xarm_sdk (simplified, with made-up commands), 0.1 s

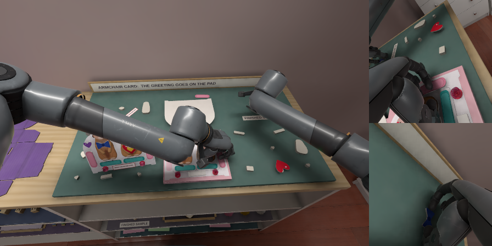R 670 -323 14, -2 -24 -97, 98 -21 4, 17, tips 17 23 108, 26 68 109, 6 45 65, -13 42 58. L 409 -101 27, -2 6 -100, -36 93 7, 7, tips 17 -29 108, 25 -63 108, 6 -44 75, -13 -40 67. Base. Camera 126 0 555, 63 0 -77, -1 -100 0
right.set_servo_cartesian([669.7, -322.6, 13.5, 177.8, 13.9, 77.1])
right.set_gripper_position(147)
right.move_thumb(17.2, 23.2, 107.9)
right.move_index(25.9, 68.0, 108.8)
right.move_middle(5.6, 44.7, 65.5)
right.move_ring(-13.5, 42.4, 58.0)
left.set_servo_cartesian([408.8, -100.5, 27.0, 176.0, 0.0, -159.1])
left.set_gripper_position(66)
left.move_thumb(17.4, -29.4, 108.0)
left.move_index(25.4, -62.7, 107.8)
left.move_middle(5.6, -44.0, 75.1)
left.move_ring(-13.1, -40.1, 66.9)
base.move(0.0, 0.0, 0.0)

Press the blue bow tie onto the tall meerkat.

right.set_servo_cartesian([669.8, -322.6, 12.3, 178.0, 14.0, 77.1])
right.set_gripper_position(11)
right.move_thumb(17.4, 26.4, 106.6)
right.move_index(24.9, 63.6, 107.6)
right.move_middle(5.6, 44.8, 65.5)
right.move_ring(-13.4, 42.4, 57.9)
left.set_servo_cartesian([408.9, -100.1, 24.5, 175.8, 0.0, -159.1])
left.set_gripper_position(92)
left.move_thumb(17.4, -26.4, 108.0)
left.move_index(25.4, -66.7, 109.8)
left.move_middle(5.6, -44.0, 74.7)
left.move_ring(-13.1, -40.1, 66.6)
